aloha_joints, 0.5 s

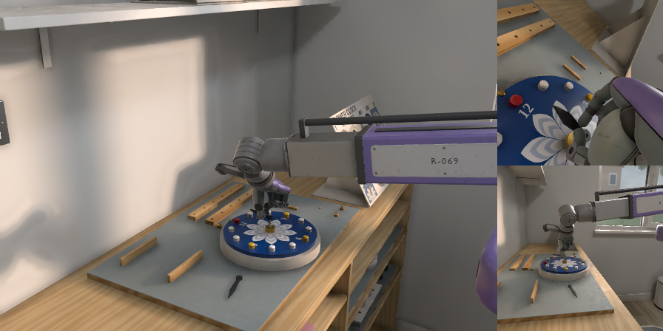R joints -8 81 125 -37 -84 98, 666 -30 91, 0 0 -100, 8 -100 0, 0, tips 18 38 104, 19 56 103, 7 33 76, -8 30 69, -17 31 61. Torso joints 692. Base. Camera 69 958 650, 52 -79 -34, -83 -55 1
[-0.131, 1.405, 0.125, -0.646, -1.470, 1.708, 0.00, 0.018, 0.038, 0.104, 0.019, 0.056, 0.103, 0.007, 0.033, 0.076, -0.008, 0.030, 0.069, -0.017, 0.031, 0.061, 0.692, 0.000, 0.000, 0.000]

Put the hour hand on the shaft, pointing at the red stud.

[-0.133, 1.408, 0.151, -0.644, -1.584, 1.621, 0.00, 0.018, 0.041, 0.102, 0.020, 0.052, 0.101, 0.007, 0.033, 0.078, -0.008, 0.029, 0.069, -0.016, 0.032, 0.062, 0.692, 0.000, 0.000, 0.000]
